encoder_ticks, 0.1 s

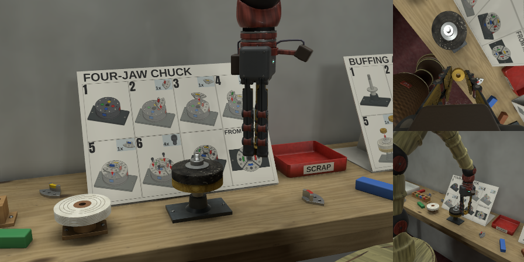R joints 19 6 31 99 0 44 -59, 514 -168 146, -1 0 -100, 63 -78 -1, 34. Torso joints 250. Camera -79 350 381, 81 -52 -26, -55 -84 -3
2268,2121,2401,3173,2049,2547,1382,34,250

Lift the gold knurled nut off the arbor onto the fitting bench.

2271,2130,2412,3175,2045,2526,1490,24,250
